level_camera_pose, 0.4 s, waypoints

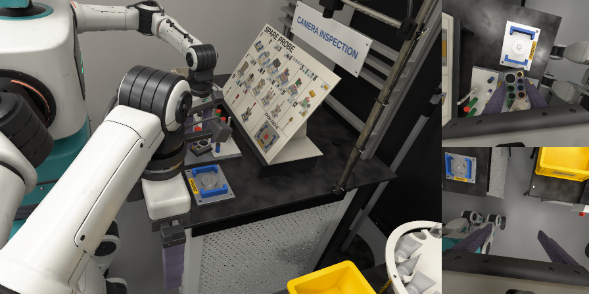R -53 429 283, 0 100 0, 35 0 -93, 128. L -19 563 718, 0 100 0, -75 0 -66, 50. Base. Camera 653, 6 63 78, 100 -9 0
R487607321500600500535500407128 L495641429500600500425500434050 B500500500

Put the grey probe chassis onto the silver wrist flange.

R487607321500600500536500407128 L505643410500600500408500460039
